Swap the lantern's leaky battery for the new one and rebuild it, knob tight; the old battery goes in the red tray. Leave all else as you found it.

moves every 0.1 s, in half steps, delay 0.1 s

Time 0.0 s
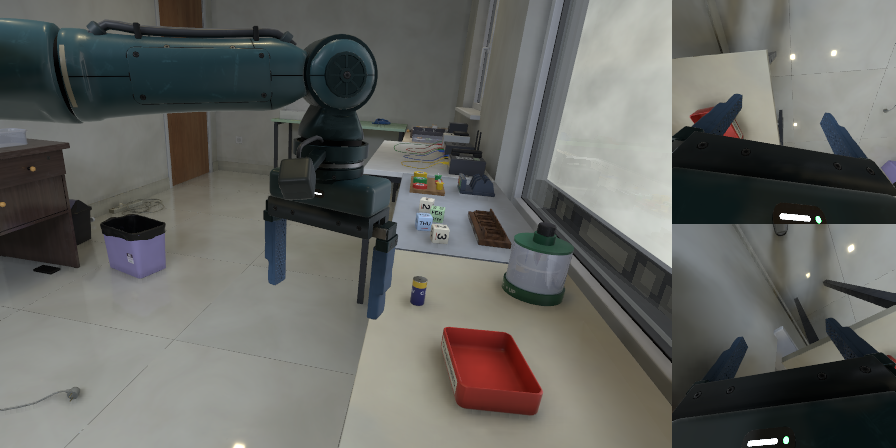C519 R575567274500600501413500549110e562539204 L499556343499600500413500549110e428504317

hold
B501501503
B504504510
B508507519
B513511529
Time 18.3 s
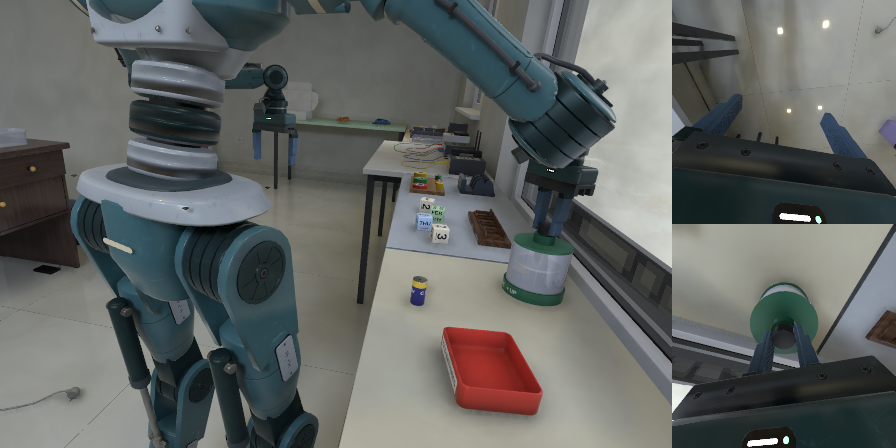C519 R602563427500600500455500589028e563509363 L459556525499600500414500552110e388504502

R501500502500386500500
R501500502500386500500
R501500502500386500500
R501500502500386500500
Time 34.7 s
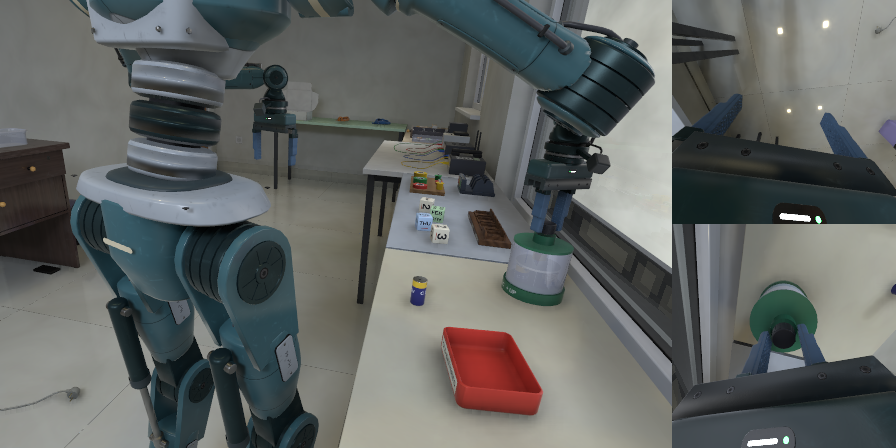C519 R602563428500600500403500475038e567501361 L459556525499600500414500552110e388504502

R500500500500606500500
R500500500500606500500
R500500500500606500500
R498502501498604501500
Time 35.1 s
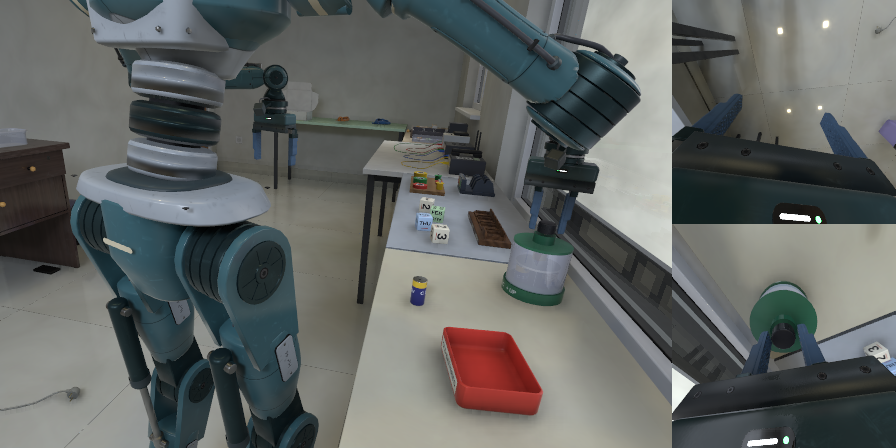C519 R602563428500600500414500551038e565504362 L459556525499600500414500552110e388504502

R500500500498604501500
R500500500500606500500e491516505
R500500500500606500500
R500500500500606500500
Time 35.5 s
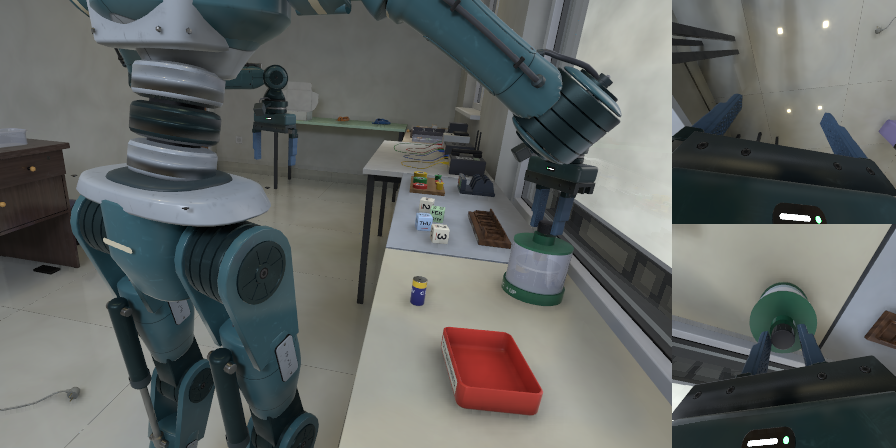C519 R602563428500600500474500596038e563508363 L459557525499600500414500552110e388504502

R500500500500606500500
R500500500499606498500
R500500500499606498500
R500500500500606500500
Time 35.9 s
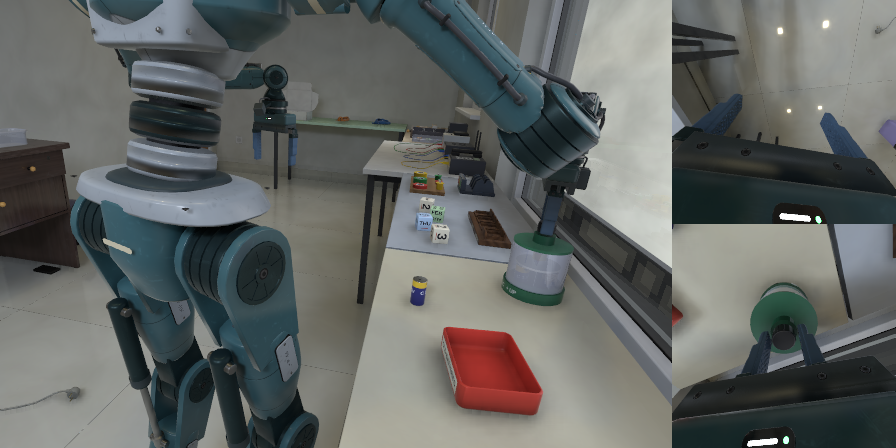C519 R602563428500600500550500587038e560513366 L459556525499600500414500552110e388504502

R500500500500606500500
R500502500498598501500
R500502500500562500500
hold
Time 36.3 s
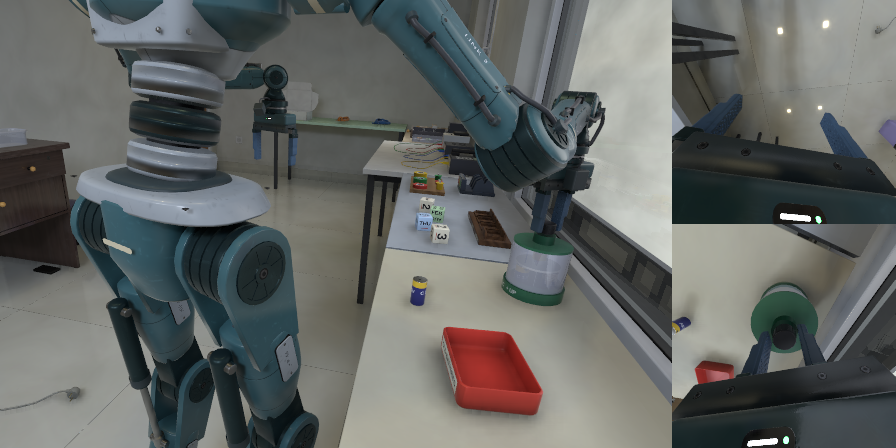C519 R602563428500600500597500523038e554519371 L459556525499600500414500552110e388504502

hold
R500500500498500501462
hold
hold
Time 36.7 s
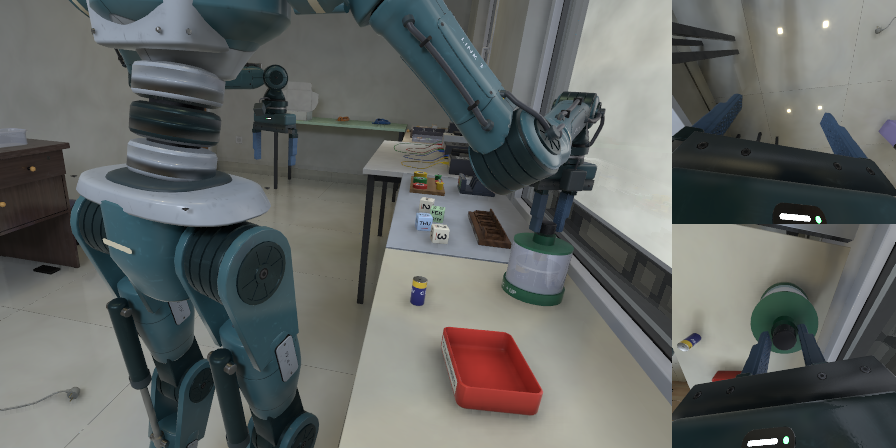C519 R602563428500600500598500518035e554520371 L459556525499600500414500552110e388504502

hold
R500500500500492500500
R500500500502456499500
R500500500502416499500
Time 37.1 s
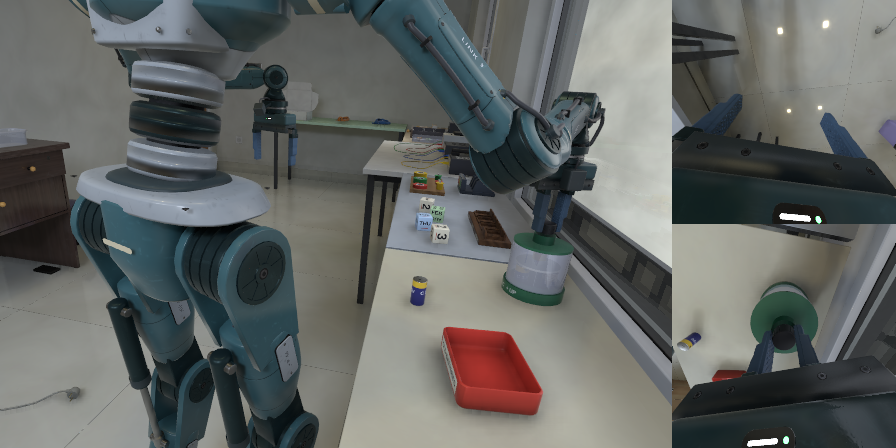C519 R602563428500600500598500520028e555519371 L459556525499600500414500552110e388504502

R500498500500398500500e522470475
R500498500500396500500
R500498500500394500500
R500498500500394500500
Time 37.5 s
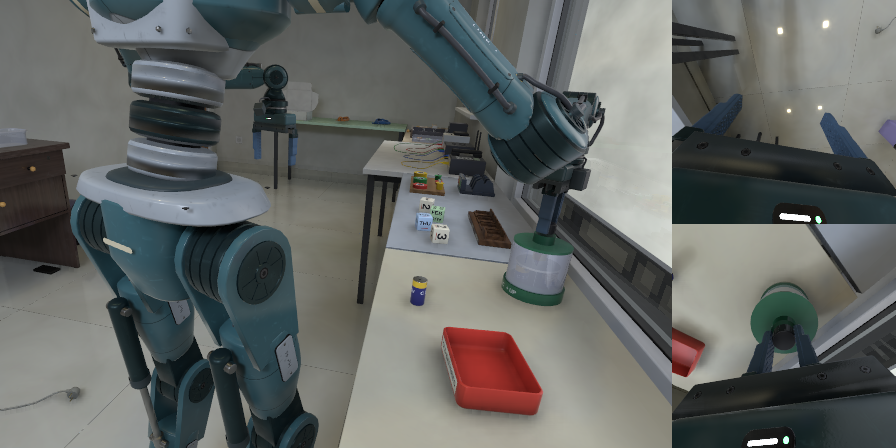C519 R602563427500600500563500577028e559514366 L459556525499600500414500552110e388504502

R500498500500394500500
R501498502500394500500
R501498502501394502500
R501500502502394501500
